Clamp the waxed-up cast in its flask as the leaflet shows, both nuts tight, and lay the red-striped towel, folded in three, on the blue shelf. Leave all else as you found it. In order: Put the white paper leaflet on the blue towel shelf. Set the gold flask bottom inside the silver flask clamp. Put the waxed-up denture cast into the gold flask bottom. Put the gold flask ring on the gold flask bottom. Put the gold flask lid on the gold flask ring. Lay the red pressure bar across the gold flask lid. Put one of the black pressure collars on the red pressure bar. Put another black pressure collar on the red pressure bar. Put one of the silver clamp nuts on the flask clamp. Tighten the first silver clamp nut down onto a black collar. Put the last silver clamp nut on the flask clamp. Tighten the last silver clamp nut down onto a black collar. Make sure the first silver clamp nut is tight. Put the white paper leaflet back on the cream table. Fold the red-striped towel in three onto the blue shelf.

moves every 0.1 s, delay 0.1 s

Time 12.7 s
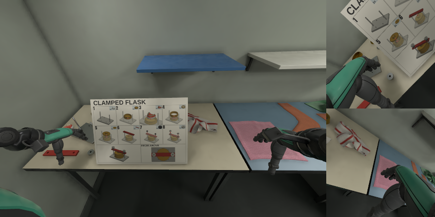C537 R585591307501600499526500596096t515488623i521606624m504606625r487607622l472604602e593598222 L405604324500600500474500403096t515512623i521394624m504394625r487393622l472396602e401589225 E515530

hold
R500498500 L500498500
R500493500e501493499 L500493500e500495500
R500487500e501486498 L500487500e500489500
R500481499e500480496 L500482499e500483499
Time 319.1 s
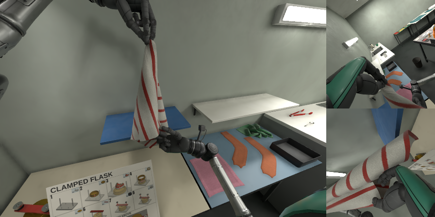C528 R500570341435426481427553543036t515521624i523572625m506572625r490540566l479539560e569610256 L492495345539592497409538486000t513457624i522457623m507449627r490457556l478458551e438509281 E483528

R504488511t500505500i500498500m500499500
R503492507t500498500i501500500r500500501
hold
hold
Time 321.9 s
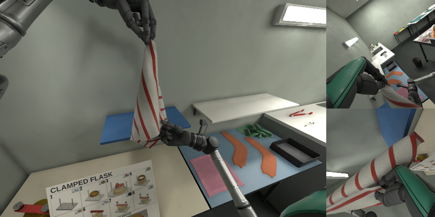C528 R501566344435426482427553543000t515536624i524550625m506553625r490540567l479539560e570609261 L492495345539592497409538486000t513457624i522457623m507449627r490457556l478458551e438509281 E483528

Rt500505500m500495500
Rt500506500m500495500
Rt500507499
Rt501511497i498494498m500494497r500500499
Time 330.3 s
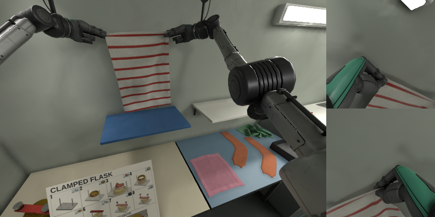C528 R508489422404526510506485599000t515542624i525548625m506548626r490543556l478542551e556517317 L438489401574526561560516421000t514454623i523456624m506451627r490457556l478458551e416524279 E483528

hold
hold
hold
hold
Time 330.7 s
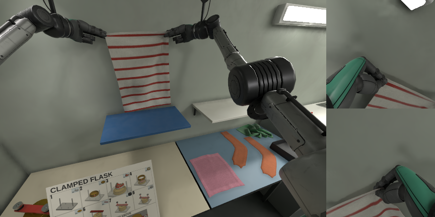C528 R508489422404526510506485599000t515542624i525548625m506548626r490543556l478542551e556517317 L438489401574526561560516421000t514454623i523456624m506451627r490457556l478458551e416524279 E483528

hold
hold
hold
hold
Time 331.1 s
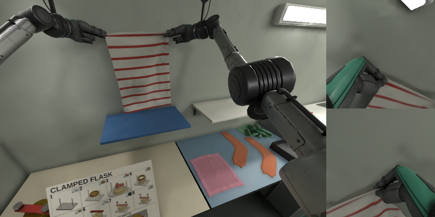C528 R508489422404526510506485599000t515542624i525548625m506548626r490543556l478542551e556517317 L438489401574526561560516421000t514454623i523456624m506451627r490457556l478458551e416524279 E483528

R501502500
R501504500
R501506500
R501506499
R500505499
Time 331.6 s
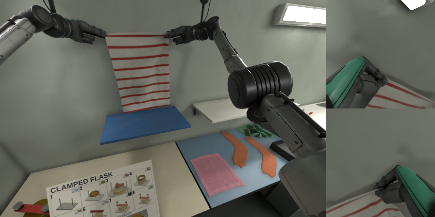C528 R508490422404526510506485599000t515542624i525548625m506548626r490543556l478542551e557520318 L438489401574526561560516421000t514454623i523456624m506451627r490457556l478458551e416524279 E483528

R500504500
hold
R500501499
hold
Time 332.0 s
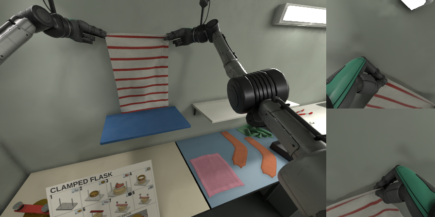C529 R508492422404526510506485599000t515542624i525548625m506548626r490543556l478542551e557524319 L438489401574526561560516421000t514454623i523456624m506451627r490457556l478458551e416524279 E483528

hold
hold
R501499500
hold
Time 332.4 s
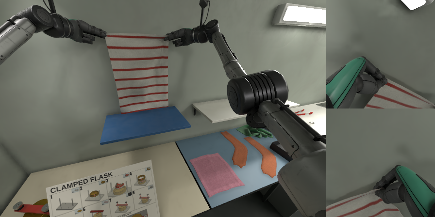C528 R508492422404526510506485599000t515542624i525548625m506548626r490543556l478542551e558524319 L438489401574526561560516421000t514454623i523456624m506451627r490457556l478458551e416524279 E483528

hold
hold
hold
hold
R503506495 L501506494
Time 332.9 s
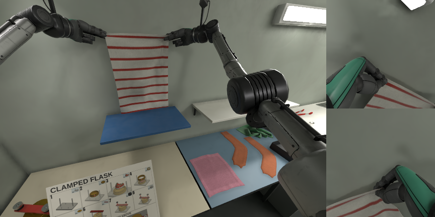C528 R508492422404526510506485599000t515542624i525548625m506548626r490543556l478542551e558524319 L438489401574526561560516421000t514454623i523456624m506451627r490457556l478458551e416524279 E483528

R504512490 L502513489e478513490
R505518487 L503518485
R506518484 L504518482
R507517480 L506517478
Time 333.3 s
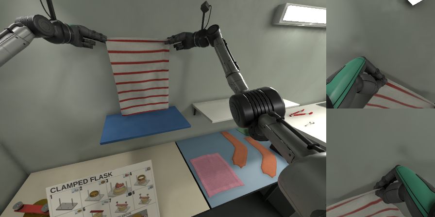C529 R509496419404526510507485599000t515542624i525548625m506548626r490543556l478542551e563535320 L439493398574526562560516421000t514454623i523456624m506451627r490457556l478458551e409528275 E483528

R508515476e526533493 L507516475
R509518473501500500500 L508520472500500502500
R510522471502500499500 L509524470501499503500
R510527470503500497500 L509529469501499505500
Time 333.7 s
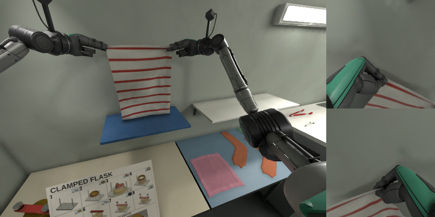C529 R512505408404526512507484598000t515542624i525548625m506548626r490543556l478542551e573550317 L442502387573527562560517422000t514454623i523456624m506451627r490457556l478458551e399535268 E483528

R509531471505501496500 L509532469502499506500
R509533471505501496500 L509534469502499506500
R509534471505501497500 L509535470502499506500e484517476
R508534473506501496500 L507536477502499508500
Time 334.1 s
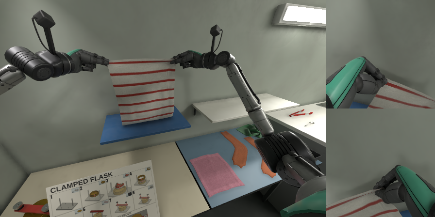C528 R515518396406530515508477597000t515542624i525548625m506548626r490543556l478542551e585564309 L446515374570531565560524424000t514454623i523456624m506451627r490457556l478458551e390544259 E483528

R507535478506501495500 L504537487502498509500
R501534497506501494500 L499536505502498509500
R494534516507501494500 L494535522502498509500
R490534528507502493500 L491535531502498510500
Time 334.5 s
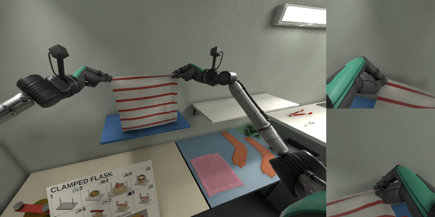C528 R516532392409535520508468594000t515542624i525548625m506548626r490543556l478542551e593573300 L447531372564537568558534426000t514454623i523456624m506451627r490457556l478458551e387551254 E483528

R490534530506502492500 L491535532501498510500e511507513
R491533529507502493500 L491533531502498510500e512507514
R491532527507502493500 L492532529502498510500
R491533526507503493500 L493534528502498510500
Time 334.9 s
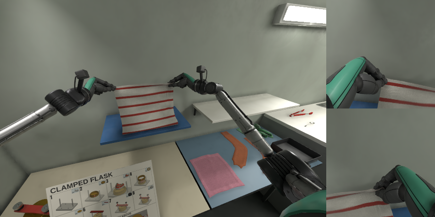C529 R513547403413542526506458590000t515542624i525548625m506548626r490543556l478542551e587576301 L443546385557544570554544428000t514454623i523456624m506451627r490457556l478458551e392555258 E483528

R491531527507503493500 L492533529502497511500
R490532528507503493500 L491534530502497511500
R490532528507502493500 L491534531502497510500
R490533528507502493500 L492534531502498510500
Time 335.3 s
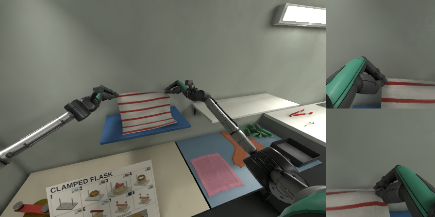C528 R508561415419548533504448586000t515542624i525548625m506548625r490543556l478542551e579577305 L440560397548550573549554431000t514454623i523456624m506451627r490457556l478458551e400560265 E483528

R491532526507503493500 L493533526502498510500
R494530518507502492500 L499528506501499509500
R498528506506501492500 L505522484499501508500e493512488
R505519486504499493500 L509514468498502506500e479508478
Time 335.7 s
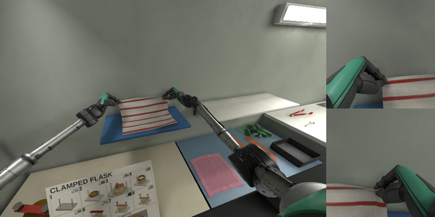C529 R506575424425553539500440580000t515542624i525548625m506548625r490543556l478542551e569577308 L438573403540555574542561432000t514454623i523456624m506451627r490457556l478458551e409565270 E483528

R510513468501498494500 L511511461498503505500e475506474
R512510461500497495500m497480487 L512512460498503504500
R512510463500496495500e536508478 L511512464497503503500
R511510468500497496500 L509512469497503503500
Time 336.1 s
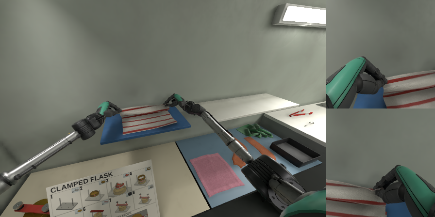C528 R509581413428558538492439579000t515542624i525548625m506548626r490543556l478542551e577582302 L443579389539559571535561429000t514454623i523456624m506451627r490457556l478458551e400569261 E483528

R509511471499497497500 L508513473498502503500
R508511474499497497500 L506515475498502502500
R508510475499497497500 L506514476498502502500
R508510476500498497500 L506513477498502502500
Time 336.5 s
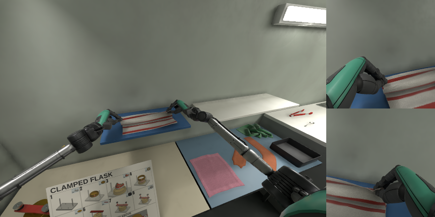C529 R512585402430562535486440579000t515542624i525548625m506548626r490543556l478542551e589584294 L446584378539562568531561427000t514454623i523456624m506451627r490457556l478458551e395572252 E483528

R508510476500498497500 L506512477498502502500
R507510479 L505512479498502502500e492499487
R506508482499498498500 L504511483
R503504489 L502506490499501501500
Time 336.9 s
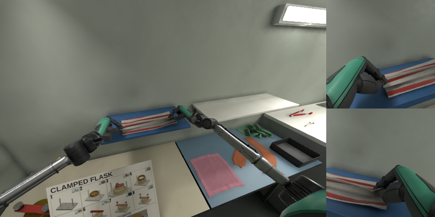C528 R515591392431565533482441578000t515542624i525548625m506548626r490543556l478542551e596585287 L449590368539565565527559424000t514454623i523456624m506450627r490457556l478458551e392573246 E483528

hold
hold
hold
R502499498 L500500497
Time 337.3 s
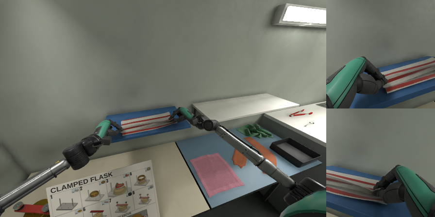C528 R516591390432566532480441578000t515542624i525548625m506548626r490543556l478542551e598585285 L449591366539566565527559424000t514454623i523456624m506450627r490457556l478458551e391574244 E483528

R502499496 L501500493
R502499496 L502500491
R502499496 L501500492
L500500495
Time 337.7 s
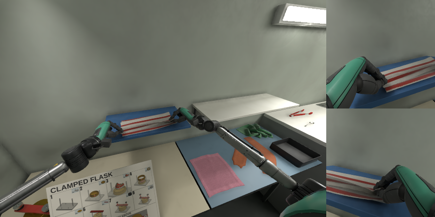C528 R516592389432566532480441578000t515542624i525548625m506548626r490543556l478542551e598585285 L450591363539566565527559424000t514454623i523456624m506450627r490457556l478458551e391574243 E483528

hold
hold
hold
L497500504
R501499501 L496501508
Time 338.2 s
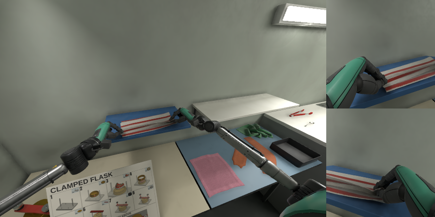C528 R516592388432566532480441578000t515542624i525548625m506548626r490543556l478542551e599585284 L451591362539566564527559424000t514454623i523456624m506450627r490457556l478458551e391574242 E483528

R501499502 L496501510
R500499502 L496501510
R500499502 L496500510
R501500502 L496500509
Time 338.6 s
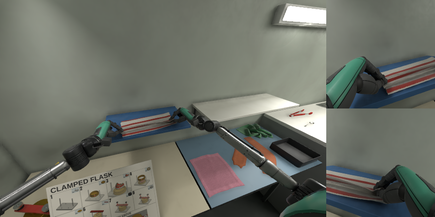C528 R516592389432566532480441578000t515542624i525548625m506548626r490543556l478542551e598585284 L449592366539566564526559424000t514454623i523456624m506450627r490457556l478458551e392574244 E483528

hold
hold
hold
R500490503500501501500 L498491502501499499500
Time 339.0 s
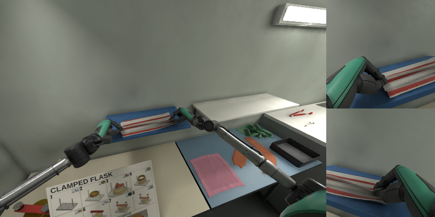C528 R516592389432566532480441578000t515542624i525548625m506548626r490543556l478542551e598585285 L449592368539566564526559424000t514454623i523456624m506450627r490457556l478458551e392574246 E483528

R499481507500502502500 L497481505501498498500
R497473511501503503500 L497473508502497498500e498489508
R496470514501503504500 L496469511503497497500
R496469518500503505500 L494468515503497496500
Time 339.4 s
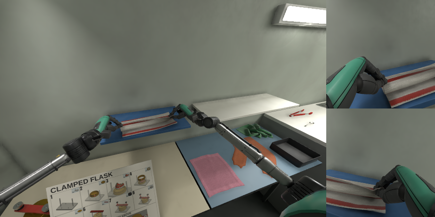C528 R515586392431564534484440579000t515542624i525548625m506548626r490543556l478542551e596585287 L448585370539564567530560425000t514454623i523456624m506450627r490457556l478458551e392572247 E483528

R494469522500503505500 L493469519503496496500
R493470525500504505500 L492468523503496496500
R493472527500504505500 L492471525503496495500
R492475529500504506500 L491476528503496495500
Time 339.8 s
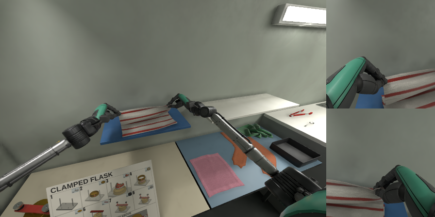C528 R512573401428559537491439579000t515542624i525548625m506548626r490543556l478542551e589584294 L446573378539559571536561430000t514454623i523456624m506451627r490457556l478458551e394569253 E483528

R491480530500504505500 L490483530503496496500e513494521
R491493530500503503500 L490497530
R492507530501502502500 L491511529501499499500
R492517529 L491519528
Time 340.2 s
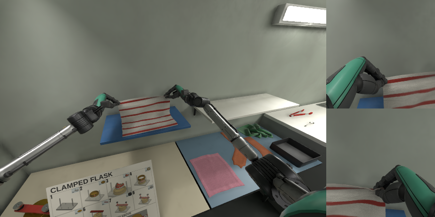C528 R509566413426554540499439579000t515542624i525548625m506548626r490543556l478542551e579580303 L442566390539554575543561434000t514454623i523456624m506451627r490457556l478458551e399567261 E483528

R493521525500501500500 L492521523
R497520511500500498500 L498518506499501501500
R502516495500498497500 L503514487498502503500
R507511480500497496500 L507509475498503504500
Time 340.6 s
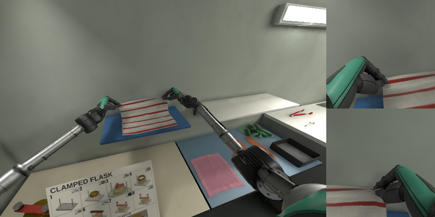C529 R506574422426554541499439579000t515542624i525548625m506548626r490543556l478542551e571578307 L440574397539554574542561433000t514454623i523456624m506451627r490457556l478458551e405569264 E483528

R510508472500497495500 L508508471497503504500
R510508471500497495500 L508508472497503504500e483498483
R509510474500497496500 L507510475498502504500e486499484
R507512478500498497500 L506512479498502503500
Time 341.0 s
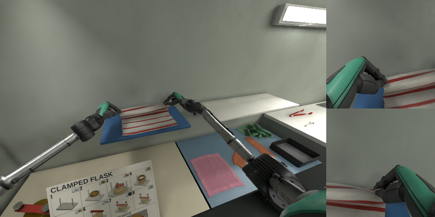C528 R509578413428559538492439579000t515542624i525548625m506548626r490543556l478542551e579581302 L443578387539559571536561429000t514454623i523456624m506451627r490457556l478458551e398570258 E483528

R507512480500498497500 L505512481498502502500
R506513481500498497500 L504513482497502502500
R506512482500498497500 L504513482498502502500
R506512483499498497500 L504513483498502502500
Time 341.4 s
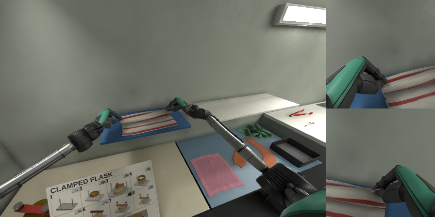C529 R511584404430562536487440579000t515542624i525548625m506548626r490543556l478542551e587584295 L446584378539562568532560427000t514454623i523456624m506451627r490457556l478458551e395571252 E483528

R506513484499498497500 L504513484498502502500
R506513485500498498500 L503512485498502502500
R505511487500498498500 L503511487
R503506492 L501506493499501501500
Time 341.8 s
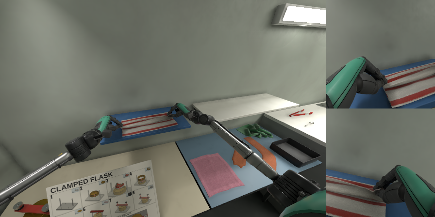C528 R513590398431565533482441578000t515542624i525548625m506548626r490543556l478542551e591585291 L448589371539565565528559424000t514454623i523456624m506450627r490457556l478458551e393573248 E483528

L500502498
L499500500
hold
hold
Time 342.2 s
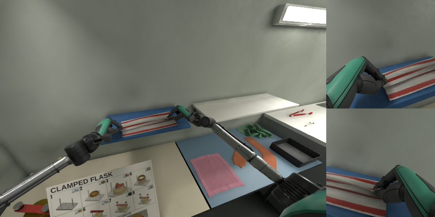C528 R514591395432565532481441578000t515542624i525548625m506548626r490543556l478542551e593585289 L449591369539566564527559424000t514454623i523456624m506450627r490457556l478458551e392573247 E483528

hold
R502497499t505536479i492481490m497481487 L499498500t506468481i494515492m497521486
R502496499t503524488i496491495m499491493r500499502l501499502 L499496499t504481490i498504498m499511492r499501502l501501502
R502496499t501502497i499505499m500507499r500498506l501499503 L499495499t502502499i500491501m500494499r500502507l501502505
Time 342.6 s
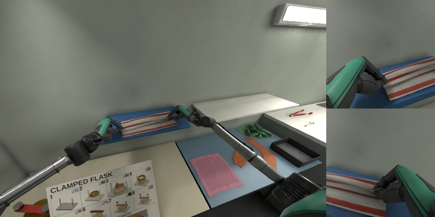C528 R514591395432565532481441578000t515542624i525548625m506548626r490543556l478542551e593585289 L449591369539566564527559424000t514454623i523455624m506450627r490457556l478458551e392573246 E483528

R502496499t500490500i500513501m501514500l501498507 L499496499t501514502i501485502m500485501r500502506l501503506
R502495498t499486501i499516501m499514500l501498506 L499496499t501518502i500486501m501487499l500502506
R503494498t499485502i498512500m499511500r500500502 L498495497t501519503i500490501m501491498r500500502
R509495498t500494501i499504500m499503500r500500502l500500502 L494495494t500507501m500498498r500500502l500500503
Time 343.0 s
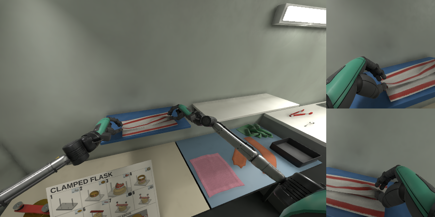C528 R515589395432565533481441578013t515534624i524562626m507562625r490541562l479539558e594585289 L448589368539566564527559424013t515466624i524441626m506437626r490460562l479461557e392573246 E483528

R515496498t500499501i500499500r500500502l500500502e512492496 L488496490t499500500i500498500m500501500r500500502
R520496497t500502500m500498500r500500502 L485496487r500500502
R524494496 L482494484r500500502e486488482
R532490492r500499501 L478489476t500499500e482483475
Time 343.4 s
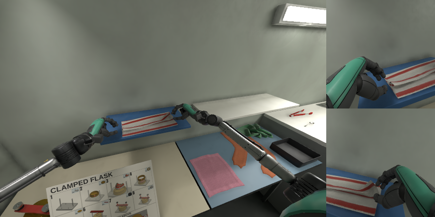C528 R522588394432566533481441578017t515531624i524563626m506563625r490541564l479539560e598582287 L443588364539566564527559424017t515469624i524438626m506437626r490460565l479461560e388571242 E483528

R540485488r500499501 L474484468e480479466
R544482485 L472482463e481475460
R543482484 L473481463
R535485487r500500501 L478484470
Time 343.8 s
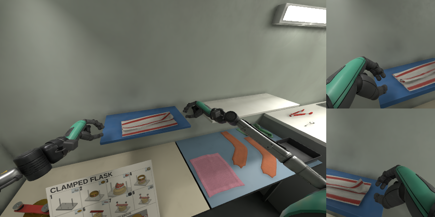C528 R538581389432565533481441578016t515532624i524563626m506562625r490540565l479539560e608578280 L432581351539566565527559424016t515469624i524438626m506437626r490460566l479461560e381562228 E483528

R526489491 L484490479
R514495497 L491495490
hold
hold
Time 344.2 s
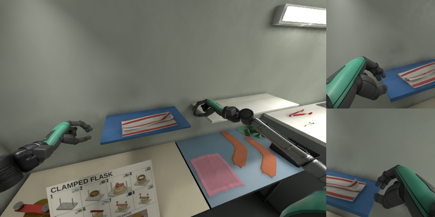C528 R547577386432565532480441578016t515532624i524563626m506562625r490540566l479539560e613575274 L426577343539566564527559424016t515469624i524438626m506437626r490460566l479461560e377555217 E483528

hold
hold
Lt515494500i501487501m500495502r500501501
Lt539478491i503458498m500472505r500502515l500501504
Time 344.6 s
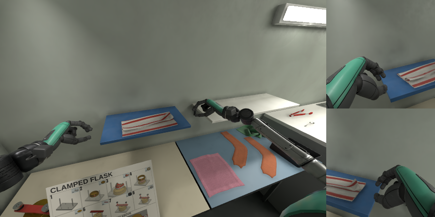C528 R547578386432566532480441578016t515532624i524563626m506562625r490540566l479539560e613575274 L426577343539566564527559424016t515469624i524437626m506437626r490460566l479461560e377554217 E483528

Lt549460476i503440487m500442499r496477547l497492529
R500500500 Lt536447461i502437473m498429485r493425548l487457544
Lt505445456i500462478m498443477r492395514l479426527
Lt494465469i499483486m498470482l482430501
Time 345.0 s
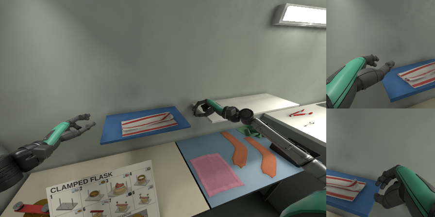C528 R547578386432566532480441578016t515532624i524563626m506562625r490540566l479539560e613575274 L426577343539566564527559424038t570423596i527370610m506371622r485417621l470441600e377554217 E483528

Lt493486488i499494494m499489490r500472486l493462489
Lt498502502i496507507m499502501r501497496l499487492
Lt497515511i491536523m499538516r501526514l501503502
Lt487528514i491570527m500586504r504567511l507539512
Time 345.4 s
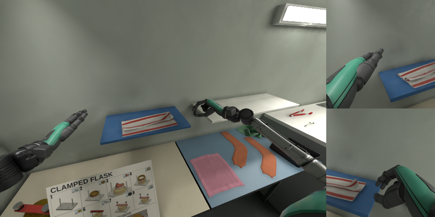C528 R547578386432565532480441578016t515532624i524563626m506562625r490540566l479539560e613575274 L426577343539566564527559424026t562401576i524364605m504356610r483363605l459384593e377554217 E483528

Lt475539509i495579514m502593469r506592478l516571493
Lt466543498i499554502m503562450r506571453l517567466
Lt475530493r503531452l506538459
Lt484517493
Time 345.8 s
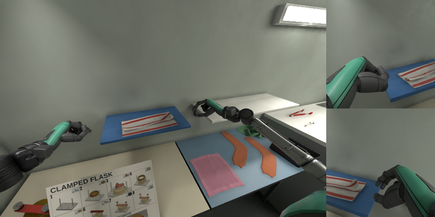C528 R547578386432566532480441578016t515532624i524563626m506562625r490540566l479539560e613575274 L426577343539566564527559424000t532444586i517445627m506455583r489458581l473460578e377554217 E483528

Lt494504496m500501496r500500492l504500492
R498499501499501499500t500496500i500503500m500503500 L501500501500500501500t497502498i500503499l501500495
R490494503496503495500t500491500i500508500m500509500 L507500506500501504500t498502499i500504499r500500499
R480489504493505491500i500508500 L514500512499502507500
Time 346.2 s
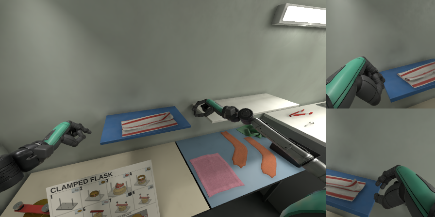C528 R546577386433567532481442579019t515530624i524564626m506564625r490540566l479539560e613575274 L427577344538566564526559424000t522454581i517449625m506457575r490460567l478462561e377554217 E483528

R474487506492507488500 L520500517499503510500
R472487508490509487500 L522500520499504512500
R469487510489510486500 L524500521499504513500
R462491512488512483500 L529500525499504514500
